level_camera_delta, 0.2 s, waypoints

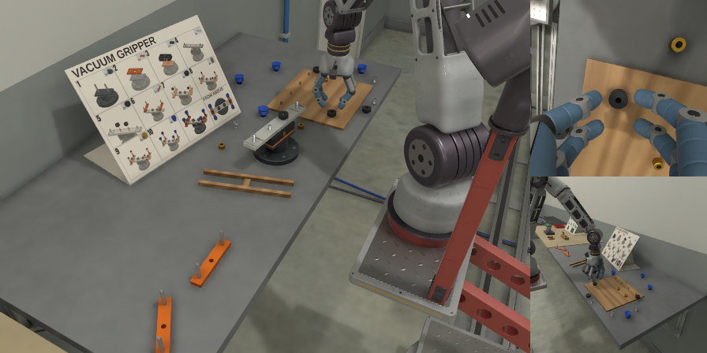R 196 687 1146, 0 100 0, -97 0 23, 33, tips 18 -25 146, 18 24 147, -18 25 147, -18 -25 146. Base. Camera 750, 0 65 76, 100 0 0

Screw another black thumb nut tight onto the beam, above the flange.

R501518500500500500492t500505500i500495500m500494500r500504500 B500500500
